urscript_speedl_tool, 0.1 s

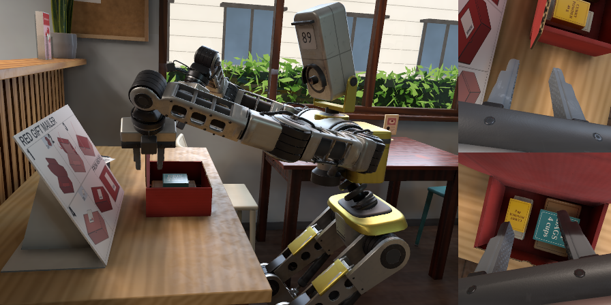R -142 198 1090, -38 88 -30, -59 2 81, 52. L -169 251 849, -10 84 53, 98 -1 20, 37. Base. Camera 424, 1 25 97, 100 -5 0

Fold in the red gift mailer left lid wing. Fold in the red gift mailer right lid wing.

speedl(in_tool([0.013, 0.122, -0.139, 0.33, 0.03, -0.62]), a=5) # right
rq_move(144) # right
speedl(in_tool([0.000, 0.000, 0.000, 0.00, 0.00, 0.00]), a=5) # left
rq_move(170) # left
set_base([0.000, 0.000, 0.00])
